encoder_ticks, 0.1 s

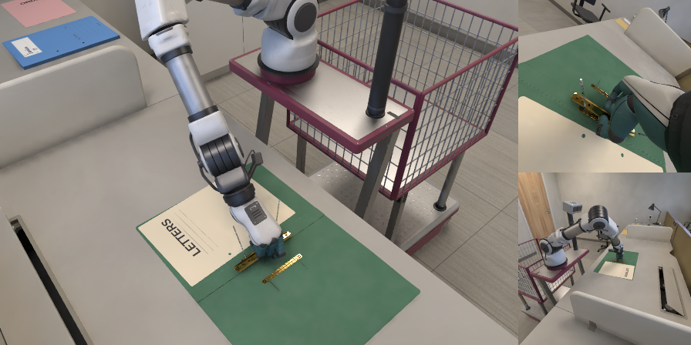R joints 1 59 46 111 -41 6 -29, 683 297 757, 0 0 -100, -2 100 0, 6, tips 18 31 107, 18 60 109, 7 45 64, -10 41 58. Camera 1065 768 1555, -45 -57 -68, -78 63 -1
2054,2718,2566,3313,1581,2111,1719,6,18,31,107,18,60,109,7,45,64,-10,41,58

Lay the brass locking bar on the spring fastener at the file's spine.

2057,2721,2560,3317,1578,2104,1716,0,18,34,105,19,55,106,7,45,64,-10,41,58
